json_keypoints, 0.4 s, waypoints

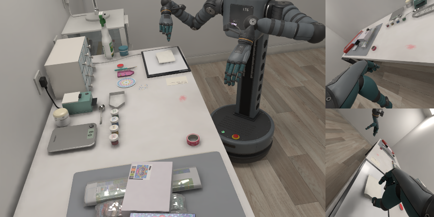R 248 -374 840, 27 6 -96, 72 65 25, 27, tips 15 18 125, 15 76 125, 6 44 74, -10 40 66, -22 39 60. L 478 149 849, 0 0 -100, -100 0 0, 96, tips 15 12 123, 21 -106 124, 4 -106 125, -13 -107 122, -28 -104 102. Camera 1471 609 1459, -61 -54 -58, -61 78 -9
{"right": {"points": [215.6, -381.6, 955.5, 231.4, -389.4, 834.6, 265.0, -358.9, 846.0], "thumb": [15.4, 17.8, 124.5], "index": [14.9, 75.7, 125.3], "middle": [6.2, 43.5, 74.4], "ring": [-9.9, 40.2, 66.3], "little": [-21.7, 39.1, 59.9]}, "left": {"points": [477.9, 148.8, 969.0, 419.6, 148.9, 849.1, 535.6, 149.0, 848.9], "thumb": [15.1, 12.0, 123.1], "index": [21.1, -105.7, 124.2], "middle": [4.0, -106.2, 125.3], "ring": [-12.5, -106.9, 121.5], "little": [-28.1, -104.4, 102.2]}}

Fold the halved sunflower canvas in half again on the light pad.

{"right": {"points": [190.6, -409.2, 954.3, 216.1, -408.3, 834.7, 249.1, -379.3, 851.2], "thumb": [14.9, 17.4, 124.5], "index": [14.9, 76.1, 125.2], "middle": [6.1, 43.5, 74.7], "ring": [-10.0, 40.3, 66.8], "little": [-21.5, 39.1, 60.0]}}
